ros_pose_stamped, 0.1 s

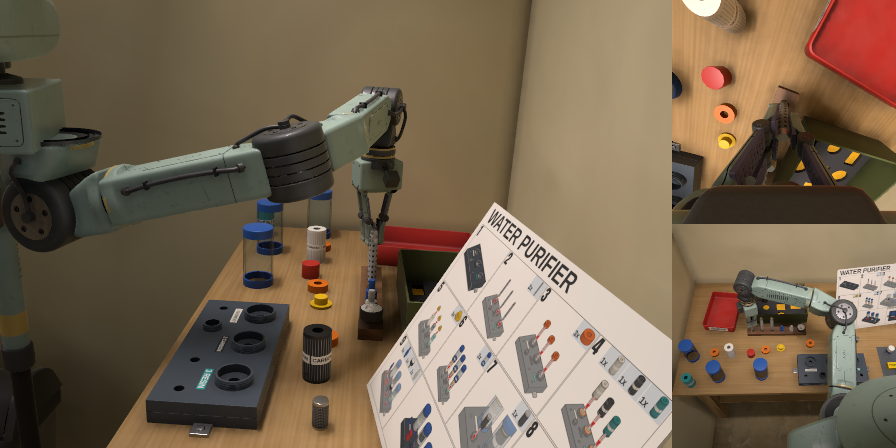R 751 168 95, 0 0 -100, 100 9 0, 11. Base. Camera 437 -935 459, 20 94 -29, 98 -20 4
pose: {position: {x: 0.7506, y: 0.1679, z: 0.0950}, orientation: {x: -0.673, y: -0.740, z: 0.001, w: 0.001}}
gripper: {position: 0.0112}
base: {forward: 0.0000, left: 0.0000, turn_left: 0.000}

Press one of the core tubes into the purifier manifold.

pose: {position: {x: 0.7443, y: 0.1641, z: 0.1257}, orientation: {x: -0.668, y: -0.744, z: 0.001, w: 0.001}}
gripper: {position: 0.0061}
